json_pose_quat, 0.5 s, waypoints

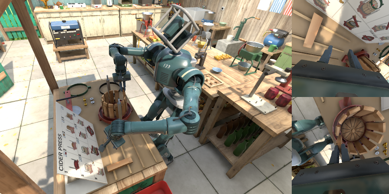R 381 -43 224, -3 5 -100, 99 -13 -4, 9. L 556 279 146, 11 -39 -92, 29 -87 40, 50. Base. Camera 621 760 846, -36 -68 -64, -90 43 5
{"right": {"position": [0.381, -0.043, 0.224], "rotation": [0.029, -0.752, -0.659, -0.006], "gripper": 0.009}, "left": {"position": [0.556, 0.279, 0.146], "rotation": [0.203, 0.967, 0.154, 0.023], "gripper": 0.050}, "base": [0.000, 0.000, 0.000]}

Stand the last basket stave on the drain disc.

{"right": {"position": [0.373, -0.039, 0.206], "rotation": [0.023, -0.706, -0.707, -0.026], "gripper": 0.000}, "left": {"position": [0.556, 0.352, 0.080], "rotation": [0.016, 0.996, 0.006, 0.082]}}
